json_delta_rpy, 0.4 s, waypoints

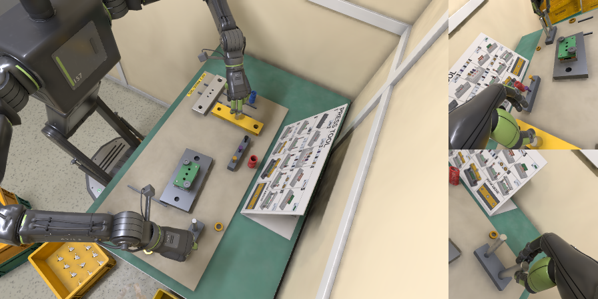R 598 -293 139, 0 0 -100, 94 34 0, 11, tips 14 33 124, 24 59 125, 6 60 125, -10 41 57, -21 40 52. L 511 204 157, -1 0 -100, -70 71 0, 40, tips 15 -19 124, 24 -74 125, 6 -75 125, -10 -40 66, -21 -39 59. Base. Camera 719 -380 972, -16 44 -88, 89 46 7

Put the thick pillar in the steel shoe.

{"right": {"position": {"x": 0.7, "y": 0.0, "z": 14.3}, "rotation": {"roll": 0.0, "pitch": -0.1, "yaw": -0.5}, "grip": 0.00, "thumb": {"thumb_x": 3.1, "thumb_y": 22.1, "thumb_z": -8.0}, "index": {"index_x": -2.0, "index_y": -11.0, "index_z": -4.0}, "middle": {"middle_x": 0.1, "middle_y": -9.9, "middle_z": -4.0}, "ring": {"ring_x": -0.9, "ring_y": 2.6, "ring_z": -2.1}, "little": {"little_x": -0.2, "little_y": 1.7, "little_z": -1.7}}, "left": {"thumb": {"thumb_x": 0.1, "thumb_y": -0.1, "thumb_z": 0.0}, "index": {"index_x": 0.0, "index_y": 0.2, "index_z": 0.0}, "middle": {"middle_x": 0.0, "middle_y": 0.2, "middle_z": 0.0}, "ring": {"ring_x": -0.1, "ring_y": -0.8, "ring_z": -0.7}, "little": {"little_x": 0.6, "little_y": 0.1, "little_z": -1.4}}, "base": {"forward": 0.1, "left": -0.1, "turn_left": 0.0}}
